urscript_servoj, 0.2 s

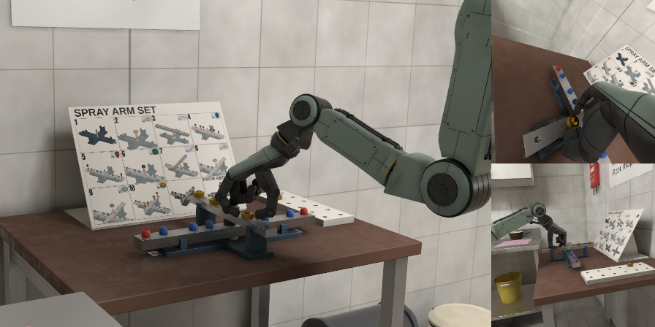R joints -14 0 112 15 -78 -24, 523 183 73, 0 0 -100, 78 63 0, 18, tips 20 30 129, 24 81 131, 8 53 80, -14 51 71. Torso joints 753. Base. Camera -762 998 487, 83 -52 -19, -53 -85 3
servoj([-0.2479, 0.0038, 1.9482, 0.2584, -1.3582, -0.4122])
rq_move(215)
set_thumb([0.020, 0.030, 0.129])
set_index([0.024, 0.081, 0.131])
set_middle([0.008, 0.053, 0.080])
set_ring([-0.014, 0.051, 0.071])
set_torso([0.753])
set_base([0.000, 0.000, 0.0000])

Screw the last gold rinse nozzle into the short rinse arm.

rq_move(220)
set_thumb([0.022, 0.032, 0.129])
set_index([0.023, 0.081, 0.130])
set_middle([0.008, 0.052, 0.088])
set_ring([-0.014, 0.050, 0.077])
set_base([0.000, 0.000, -0.0001])
